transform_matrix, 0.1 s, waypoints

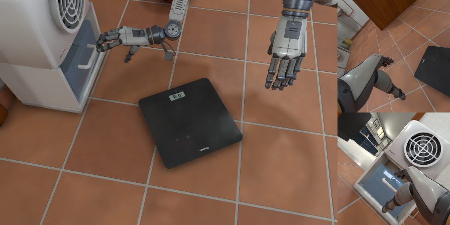R 266 -420 177, 22 -69 -69, 29 -63 72, 96, tips 15 -12 123, 21 106 124, 4 106 125, -13 107 122, -28 104 102. L 371 72 340, 0 0 -100, -100 0 0, 96, tips 15 12 123, 21 -106 124, 4 -106 125, -13 -107 122, -28 -104 102. Camera 893 -107 920, -50 -9 -86, -18 98 0
right matrix: 0.931 0.294 0.218 0.266 0.360 -0.633 -0.685 -0.420 -0.064 0.716 -0.695 0.177; gripper: 0.096; thumb: 0.015 -0.012 0.123; index: 0.021 0.106 0.124; middle: 0.004 0.106 0.125; ring: -0.013 0.107 0.122; little: -0.028 0.104 0.102
left matrix: 0.000 -1.000 0.001 0.371 -1.000 0.000 0.000 0.072 0.000 -0.001 -1.000 0.340; gripper: 0.096; thumb: 0.015 0.012 0.123; index: 0.021 -0.106 0.124; middle: 0.004 -0.106 0.125; ring: -0.013 -0.107 0.122; little: -0.028 -0.104 0.102

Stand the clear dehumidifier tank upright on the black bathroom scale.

right matrix: 0.971 0.185 0.148 0.274 0.233 -0.630 -0.741 -0.419 -0.044 0.754 -0.655 0.180
left matrix: 0.000 -1.000 0.000 0.370 -1.000 0.000 0.000 0.073 0.000 0.000 -1.000 0.339
